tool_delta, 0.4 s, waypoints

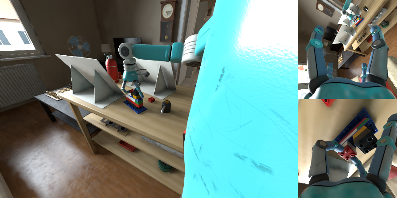R -97 252 512, -1 100 1, -75 0 -67, 27, tips 0 -20 110, 96 0 109, 0 20 110, -98 0 107. L -454 -67 -184, 37 26 89, 87 26 -43, 126, tips 0 73 123, 73 0 123, 0 -73 123, -73 0 123. Base. Head -60 30. Camera 339, 0 50 86, 100 0 0

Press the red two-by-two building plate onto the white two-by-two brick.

R501500502500500500501t500498500i500500500m500501500r500500500 L500499500 B500500500 E500500
